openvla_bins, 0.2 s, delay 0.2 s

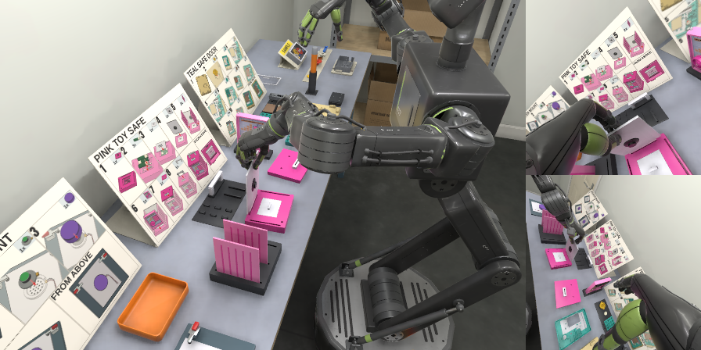R 180 -409 1267, 0 77 63, -94 21 -25, 96, tips 15 -12 123, 21 106 124, 4 106 125, -13 107 122, -28 104 102. L -28 -28 1146, -6 80 59, 98 16 -12, 0, tips 15 -40 124, 24 -53 125, 6 -55 125, -10 -43 56, -22 -42 51. Base. Camera 880, -1 -77 -64

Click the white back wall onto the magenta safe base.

128 128 128 128 128 128 255 128 128 128 128 128 128 128 128 128 128 128 128 128 128 128 128 129 129 128 128 128 0 128 128 128 128 128 128 128 128 128 128 128 128 128 128 128 128 128 128
